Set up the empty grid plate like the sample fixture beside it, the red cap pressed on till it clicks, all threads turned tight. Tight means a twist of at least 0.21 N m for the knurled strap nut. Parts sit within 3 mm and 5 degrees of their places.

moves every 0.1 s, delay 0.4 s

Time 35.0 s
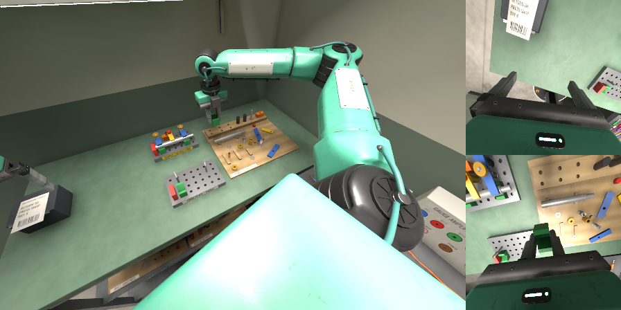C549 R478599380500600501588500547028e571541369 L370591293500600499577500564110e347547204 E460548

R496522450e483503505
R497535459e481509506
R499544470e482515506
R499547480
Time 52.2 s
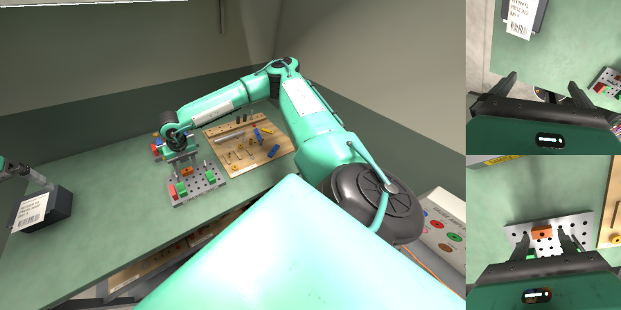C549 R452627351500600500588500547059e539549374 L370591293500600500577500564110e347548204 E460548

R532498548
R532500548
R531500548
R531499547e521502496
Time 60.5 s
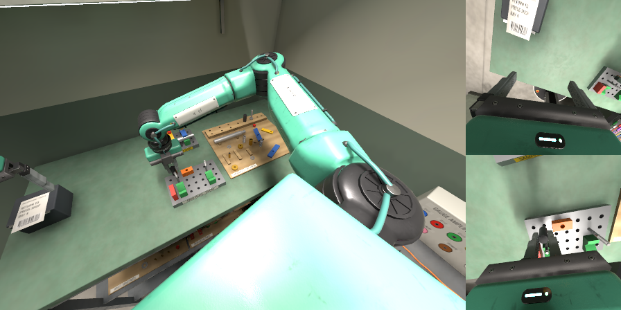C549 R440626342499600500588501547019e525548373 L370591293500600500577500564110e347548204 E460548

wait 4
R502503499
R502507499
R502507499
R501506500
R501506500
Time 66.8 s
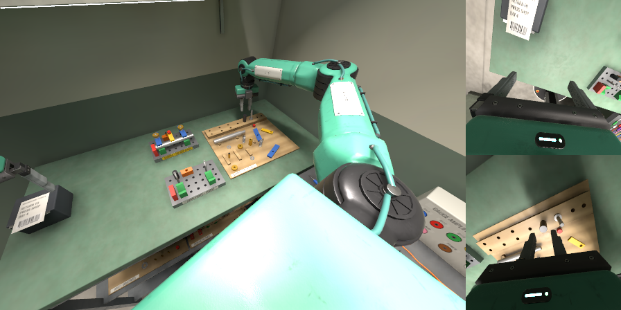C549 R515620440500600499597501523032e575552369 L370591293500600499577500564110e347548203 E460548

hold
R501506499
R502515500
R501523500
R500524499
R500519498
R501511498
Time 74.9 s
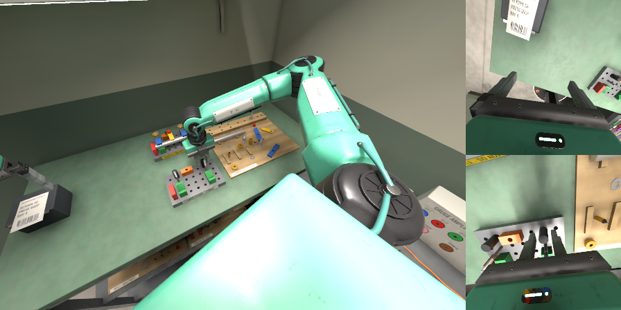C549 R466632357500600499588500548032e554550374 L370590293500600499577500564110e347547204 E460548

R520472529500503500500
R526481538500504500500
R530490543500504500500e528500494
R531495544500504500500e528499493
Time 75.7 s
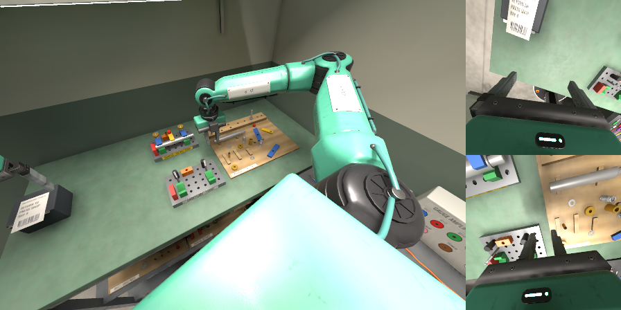C549 R480617377499600499590501543032e572547370 L370591293500600500577500564110e347548204 E460548

R530500544500504500500
R530500543501504500500
R530499543501504500500e503500499
R530498544501504500500
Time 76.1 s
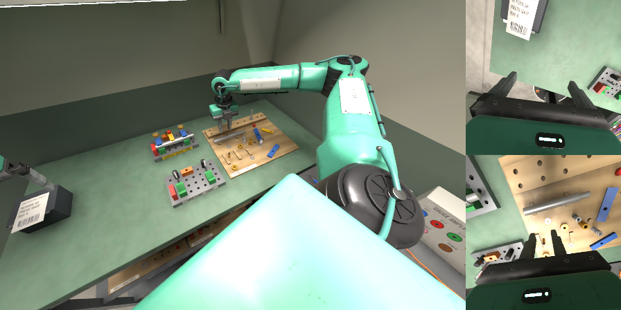C549 R492616396500600499593501537032e580549367 L370591293500600500577500564110e347548204 E460548

R530498544501504499500
R530500543500504499500
R530499543500504500500
R530500543501504500500
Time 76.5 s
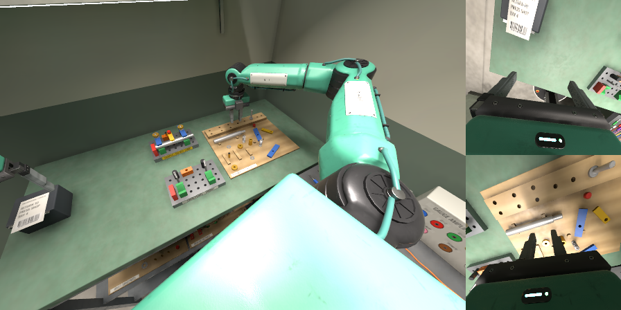C549 R505617415499600500595501532032e584550366 L370591293500600500577500564110e347548204 E460548

R527501540501504500500
R523502534501503500500e483499507
R516503523e486499505
R509503513e489503505
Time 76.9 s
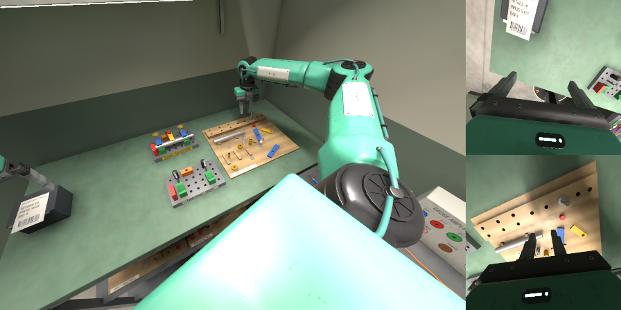C549 R518617434500600499596501526032e582551366 L370591293500600499577500564110e347548204 E460548

R503502505e493502502
Re495502502
hold
hold
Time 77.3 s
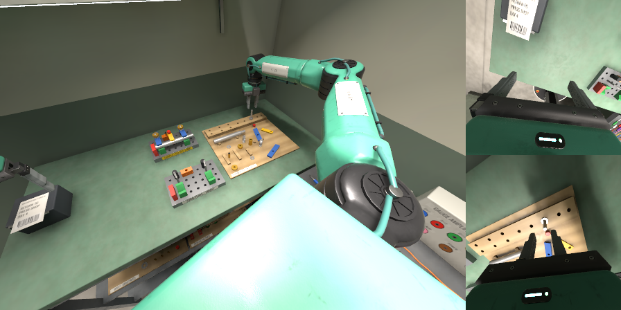C549 R525619445499600499597501524032e578551368 L370591293500600499577500564110e347547203 E460548

hold
hold
R500498498
hold
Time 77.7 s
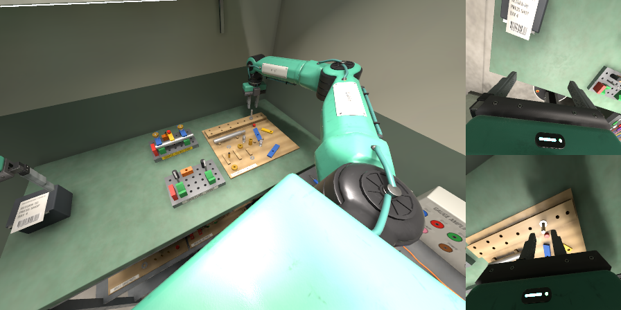C549 R525619445500600500597500524032e577552368 L370591293500600499577500564110e347547203 E460548

hold
R499498498
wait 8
R501507499500501500490
R502515499
R501522499
R500523499
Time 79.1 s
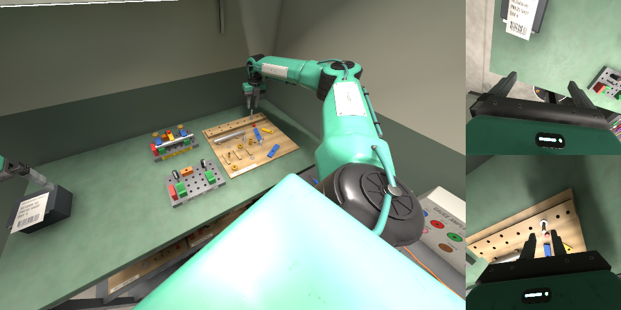C549 R525619445500600500597500524032e577552368 L370591293500600499577500564110e347547204 E460548

R500518499
R500511498
R500504498
hold
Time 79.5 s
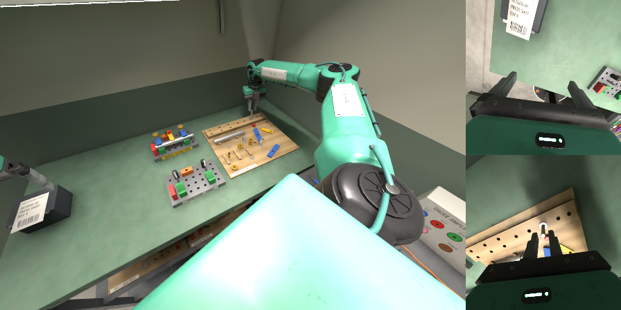C549 R525626445500600500597500523022e576555369 L370591293500600499577500564110e347547204 E460548

hold
hold
hold
R500498499500500500478
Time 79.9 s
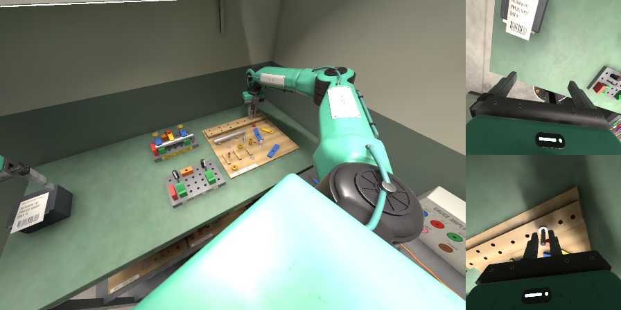C549 R525631445499600500597501523022e576556369 L370591293500600499577500564110e347547204 E460548

hold
hold
hold
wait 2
R500494498
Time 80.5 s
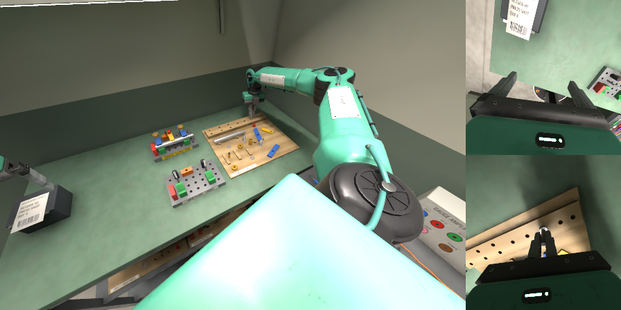C549 R525631446499600500597501523009e576556369 L370591293500600499577500564110e347547203 E460548

R500486498
R499475497
R498465496
R494460489500499500500e503484498
R487458479
R480464468500498500500
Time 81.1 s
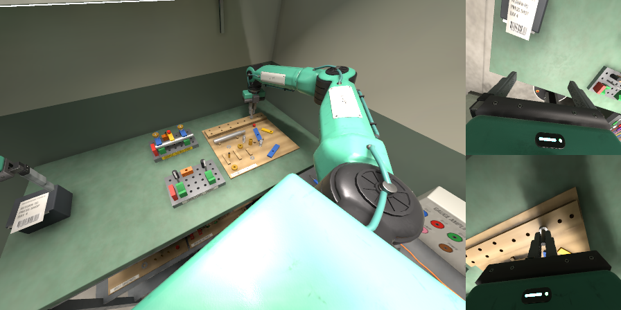C549 R525626445500600500597501523009e577554368 L370591293500600499577500564110e347547203 E460548

R474474461500497500500
R471485456500496500500
R469492454500496500500
R470497453499497500500e499495500
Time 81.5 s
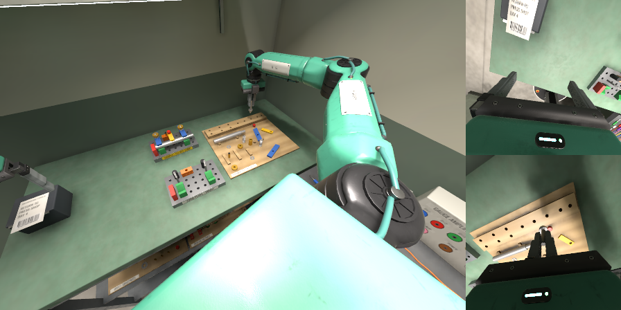C549 R520610438499600500597500525009e581548366 L370591293500600499577500564110e347547203 E460548

R470498453499497500500
R469498453500497500500
R469499452500496500500
R469499452499496501500
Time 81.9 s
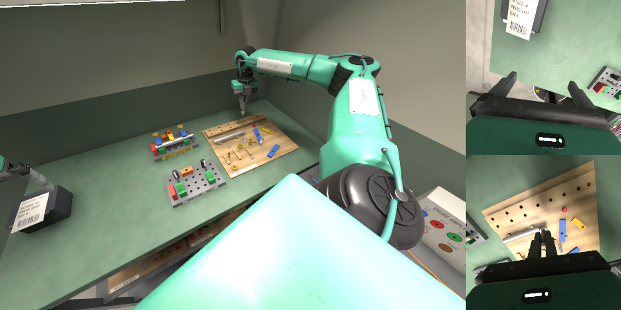C549 R508606420500600500596500530009e584547365 L370591293500600499577500564110e347548204 E460548

R469498453499497501500
R469498453500497500500e483493506
R470498453500497500500e478492507
R469497453499496500500e477492507
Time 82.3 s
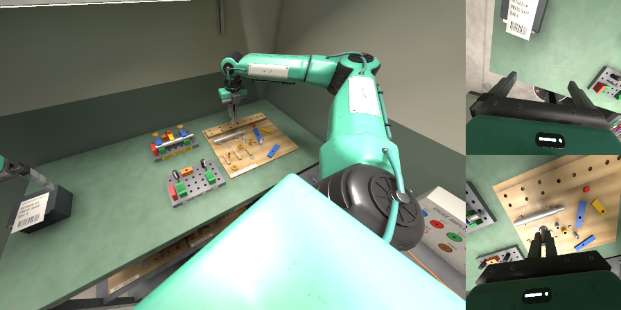C549 R495606400500600500594500534009e582546366 L370591293500600499577500564110e347548204 E460548

R469497454499496501500e474493507
R470498454500497501500
R470498453500497500500
R470499453500497500500
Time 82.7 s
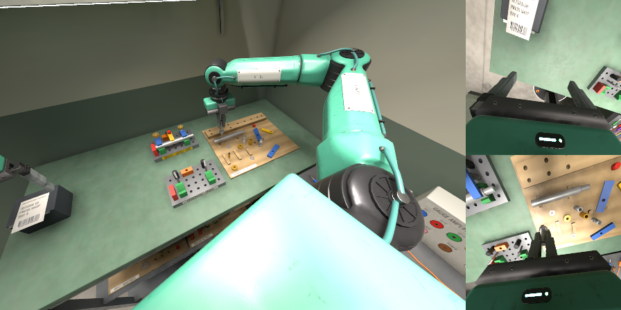C549 R482606381500600500592500539009e574543368 L370591293500600499577500564110e347548204 E460548

R470502454500496500500
R471509456500496501500e460497505
R473519459499496501500e459501504
R480529467
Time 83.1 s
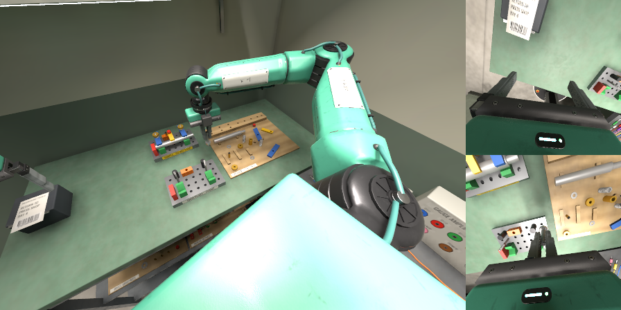C549 R469605362500600500590500543009e562540371 L370590293500600499577500564110e347547204 E460548

R487536478500499500500
R494534488
R498524495
R500513498
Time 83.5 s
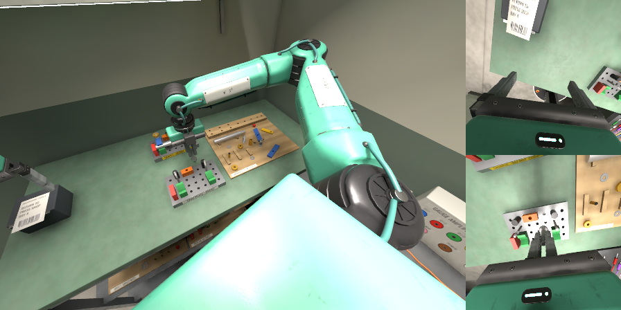C549 R458613346500600500588500547009e546541374 L370591293500600500577500564110e347548204 E460548

hold
hold
R501499500
hold
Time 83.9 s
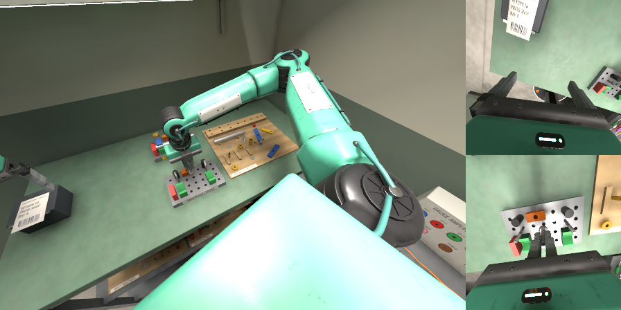C549 R456624343500600500588500548009e541547374 L370591293500600499577500564110e347548204 E460548

hold
hold
R502500500
hold
R502499500
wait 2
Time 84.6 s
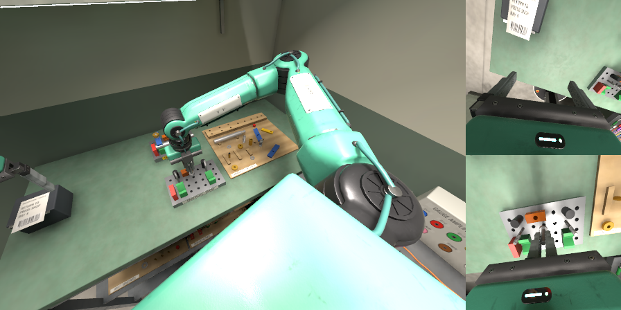C549 R456624343500600500588500548009e541547374 L370591293500600500577500564110e347548204 E460548

hold
hold
hold
R501503499
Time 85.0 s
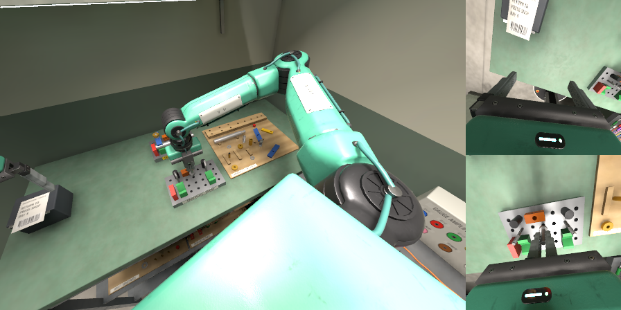C549 R457625343500600500588500548009e542547374 L370591293500600500577500564110e347548204 E460548

R501507499
R501508499
R500506500
R500506500
R501508500
R501508499e497502500
R501506499
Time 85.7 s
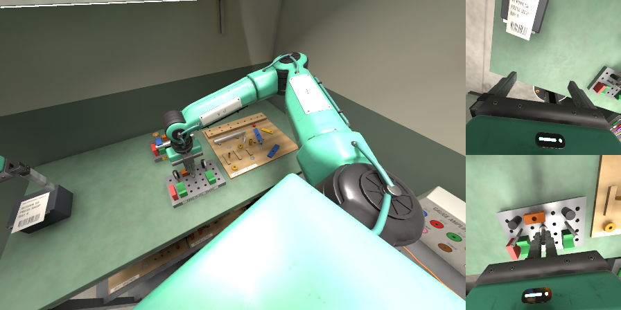C549 R457627343500600500588500548009e541549374 L370591293500600500577500564110e347548204 E460548

hold
hold
hold
R501501499500501500513
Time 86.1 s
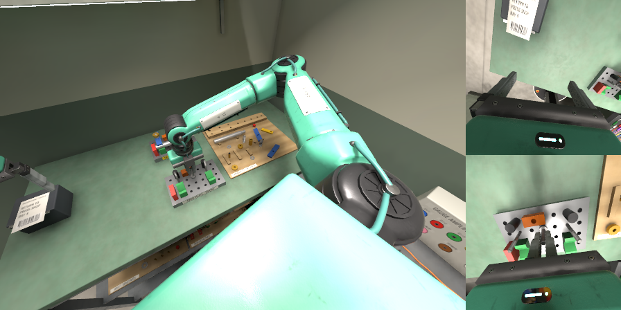C549 R456630343499600500588500548009e540549374 L370590293500600499577500564110e347547204 E460548

hold
R501500499500500500500
hold
R501497500
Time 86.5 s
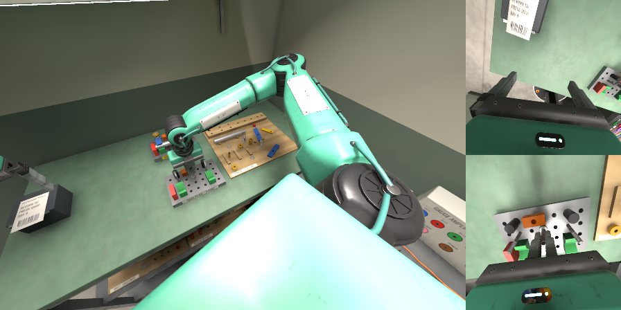C549 R456631343500600500588500547013e540549374 L370590293500600500577500564110e347547204 E460548

R501490500
R501479500
R504466502
R509459506
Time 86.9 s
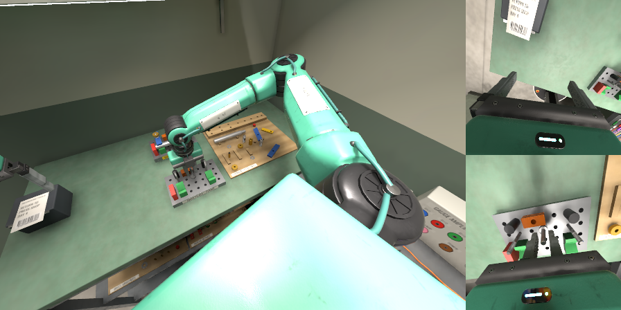C549 R457631343500600500588500547022e540549374 L370590293500600499577500564110e347547204 E460548

R520462515
R531470523e539489496
R539483530e547496495
R542494533e548503493
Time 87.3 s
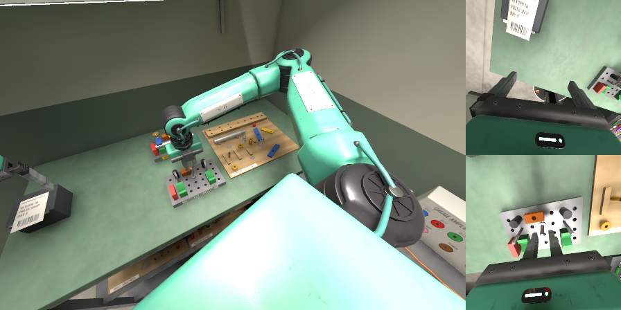C549 R458619344499600500588500547022e545544374 L370590293500600500577500564110e347547204 E460548

R543503534e547508491
R542507533
R540514532
R537523529
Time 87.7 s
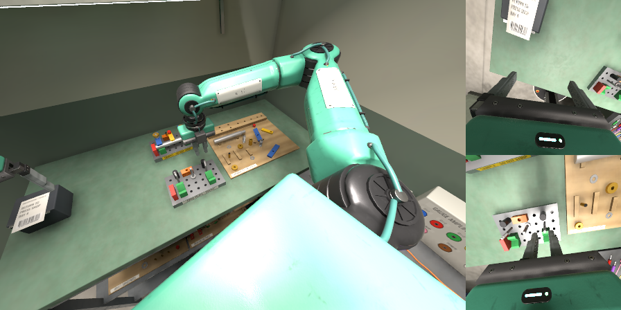C549 R472611356499600500588501547022e564543371 L370591293500600500577500564110e347548204 E460548

R528531522
R518534514
R509528506
R503518501e495502502
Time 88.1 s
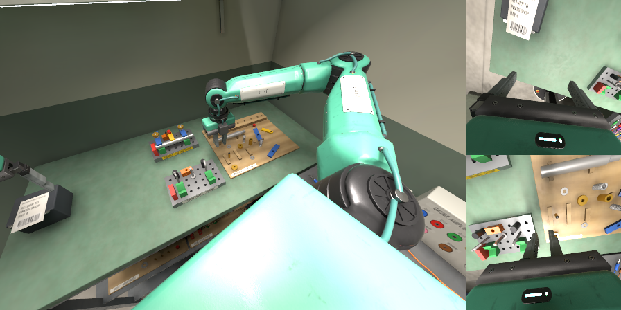C549 R489617369499600500588501547022e582548366 L370590293500600500577500564110e347547204 E460548

R500507499e495499502
R500501499
hold
hold
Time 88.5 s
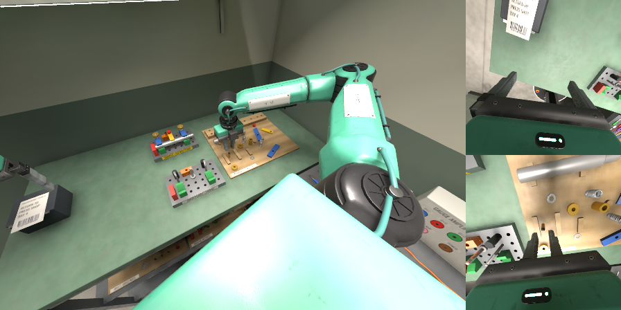C549 R494629373499600500588501547022e585552365 L370591293500600499577500564110e347548204 E460548

hold
hold
R499499499
R499499498
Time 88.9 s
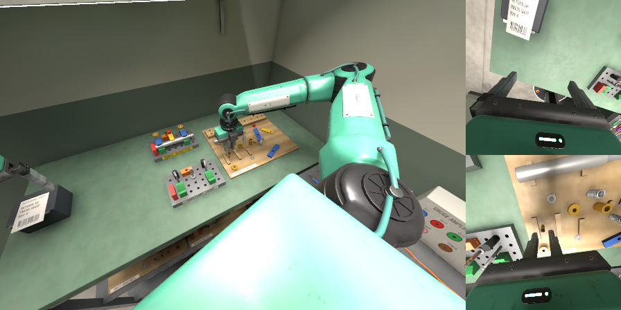C549 R494629374499600500588501547022e584552365 L370591293500600499577500564110e347548204 E460548

hold
hold
hold
hold
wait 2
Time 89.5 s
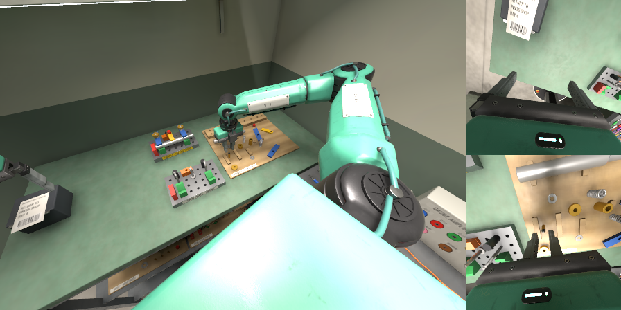C549 R494629373499600500588501547022e584552366 L370591293500600499577500564110e347548204 E460548

R500505500
R501511500
R501515499
R501516498
R500513499
R501508499
R501503499
hold
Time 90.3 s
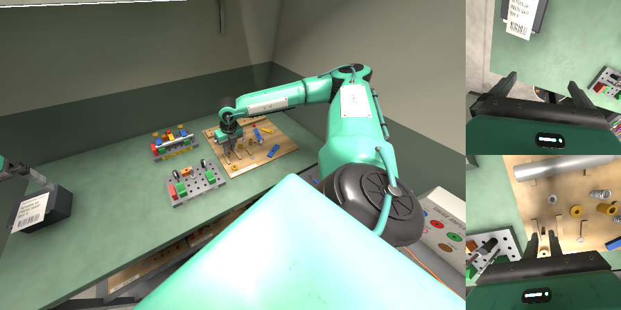C549 R494634373499600500588501547022e583554366 L370591293500600499577500564110e347548204 E460548

R500499499
hold
hold
R500499499500500499478
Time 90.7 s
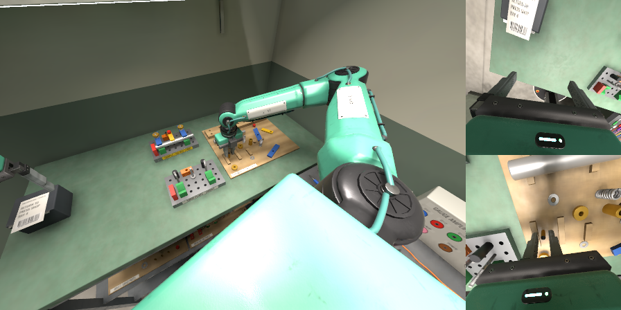C549 R494638373499600500588501547022e583554366 L370591293500600499577500564110e347548204 E460548

hold
R500499499500500500500
hold
hold
hold
